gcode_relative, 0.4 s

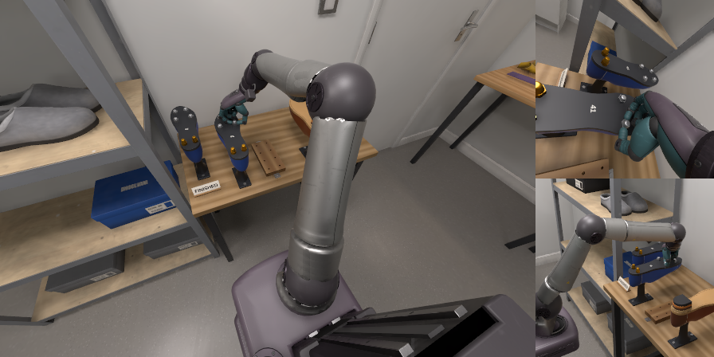R 610 -9 167, 0 0 -100, 51 86 0, 7, tips 17 30 106, 18 60 108, 6 43 74, -10 40 66, -21 39 59. Base. Camera 11 123 626, 56 -25 -79, -40 -91 0

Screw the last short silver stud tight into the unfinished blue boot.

G91 G1 X-1.4 Y-1.3 Z-0.1 A-0.3 B-0.1 C-39.4 S0.0
M100 (thumb) 0.5 5.2 -1.8
M100 (index) 1.4 -6.0 -2.1
M100 (middle) 0.1 0.0 -4.1
M100 (ring) 0.0 0.0 -2.6
M100 (little) 1.3 0.0 -3.4
